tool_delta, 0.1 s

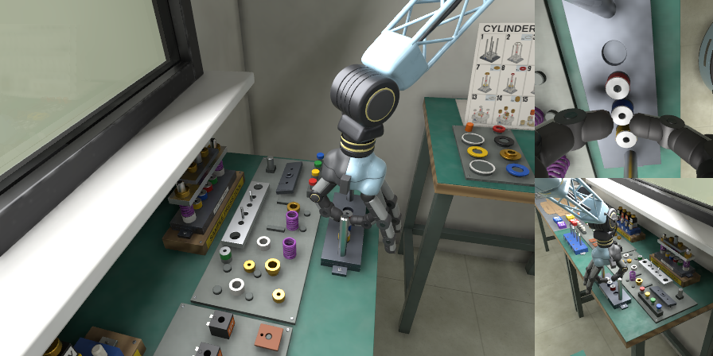R 130 521 534, -3 100 0, 89 3 -45, 14, tips 0 -22 159, 30 95 176, 0 15 160, -30 95 176. Camera 561, -4 60 80, 100 7 0

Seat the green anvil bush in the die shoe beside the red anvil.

R493493471500501504509t500496500i500517491m500507500r500518490
